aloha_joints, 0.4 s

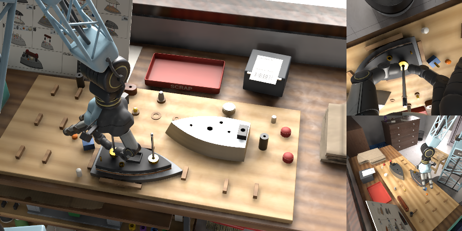R joints 21 32 -8 128 20 21 -97, 512 -229 66, 3 3 -100, 64 77 4, 15, tips 0 -21 159, 30 127 154, 0 18 161, -30 126 155. Torso joints 520. Base. Camera -401 -324 1088, 71 -5 -71, -8 -100 -2
[0.368, 0.566, -0.143, 2.226, 0.342, 0.359, -1.688, 0.10, 0.000, -0.021, 0.159, 0.030, 0.127, 0.154, 0.000, 0.018, 0.161, -0.030, 0.126, 0.155, 0.520, 0.000, 0.000, 0.000]

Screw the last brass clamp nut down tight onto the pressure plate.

[0.563, 0.573, 0.088, 2.205, -0.041, 0.389, -2.313, 0.10, 0.000, -0.020, 0.158, 0.030, 0.128, 0.154, 0.000, 0.018, 0.161, -0.030, 0.125, 0.156, 0.520, 0.000, 0.000, 0.000]
